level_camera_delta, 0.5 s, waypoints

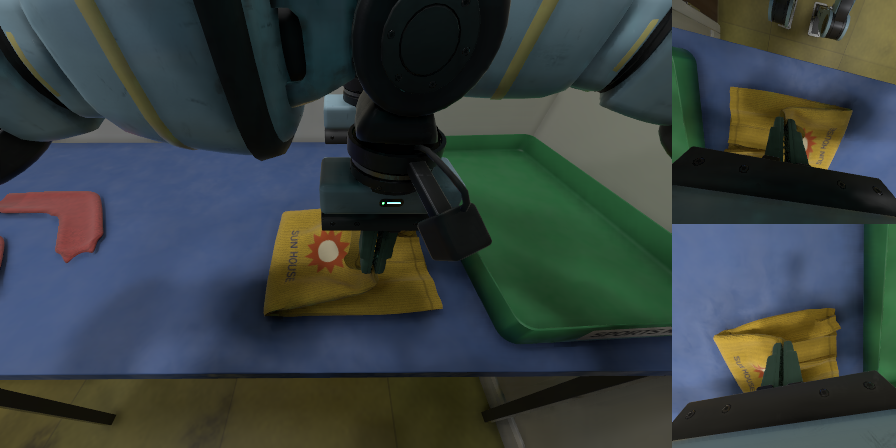R 41 222 322, 0 100 0, 100 0 2, 2. L 43 227 167, 0 100 -1, -100 0 0, 4. Base. Head 0 45. Camera 332, 0 71 71, 100 0 0

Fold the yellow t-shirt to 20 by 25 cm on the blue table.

R526537501500500500498 L527538501501500500496 B500500500 E499500
